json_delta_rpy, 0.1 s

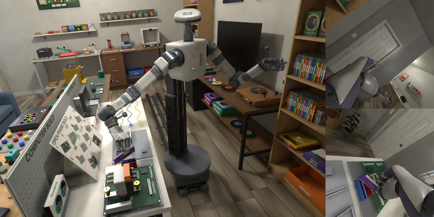R 262 -775 98, 15 -18 -97, 99 11 13, 0, tips 15 38 124, 23 53 125, 7 53 125, -10 42 56, -22 42 51. L 621 32 432, -2 -98 17, -98 -1 -19, 96, tips 15 12 123, 21 -106 124, 4 -106 125, -13 -107 122, -28 -104 102. Base. Camera 1053 -1179 740, -68 59 -43, 68 73 -8

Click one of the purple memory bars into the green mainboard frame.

{"right": {"position": {"x": 9.9, "y": -11.1, "z": -1.0}, "rotation": {"roll": 0.2, "pitch": 0.2, "yaw": -6.0}}}
